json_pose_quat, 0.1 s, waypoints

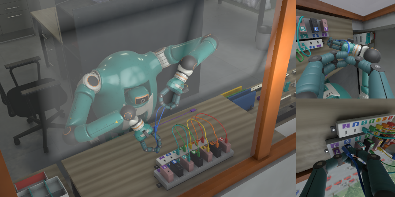R 511 -129 131, 40 37 -84, -3 92 39, 0, tips 0 -3 140, 12 12 145, -12 0 141. L 474 -61 325, 12 -69 -71, -18 -72 67, 0, tips 0 7 129, 12 -3 130, -12 -2 130. Base. Camera 1536 -782 1233, -71 43 -55, 54 84 -4
{"right": {"position": [0.511, -0.129, 0.131], "rotation": [0.201, 0.027, 0.959, 0.197], "gripper": 0.000, "thumb": [0.000, -0.003, 0.140], "index": [0.012, 0.012, 0.145], "middle": [-0.012, 0.000, 0.141]}, "left": {"position": [0.474, -0.061, 0.325], "rotation": [0.369, 0.923, -0.061, 0.090], "gripper": 0.000, "thumb": [0.000, 0.007, 0.129], "index": [0.012, -0.003, 0.130], "middle": [-0.012, -0.002, 0.130]}, "base": [0.000, 0.000, 0.000]}

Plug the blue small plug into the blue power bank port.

{"right": {"position": [0.550, -0.132, 0.135], "rotation": [0.207, 0.113, 0.951, 0.203], "thumb": [0.000, 0.022, 0.121], "index": [0.012, -0.016, 0.130], "middle": [-0.012, -0.016, 0.131]}, "left": {"position": [0.512, -0.053, 0.321], "rotation": [0.365, 0.924, -0.026, 0.107], "thumb": [0.000, -0.005, 0.121], "index": [0.012, 0.005, 0.124], "middle": [-0.012, 0.006, 0.125]}}
